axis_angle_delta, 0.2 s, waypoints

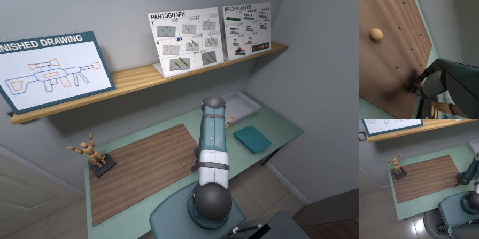R 370 -228 29, -5 -41 -91, 99 -11 0, 1, tips 15 37 124, 16 61 125, 6 44 73. Base. Head -28 47. Camera 11 136 947, 61 -32 -73, -46 -89 0

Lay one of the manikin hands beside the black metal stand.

position: 0.0 -0.1 0.0; rotation: 0.64 -0.17 -0.75 5.1; gripper: 0.0; thumb: 0.0 0.5 -0.1; index: 0.0 -0.3 -0.1; middle: 0.0 0.0 -0.3
base: 0.0 0.0 0.0
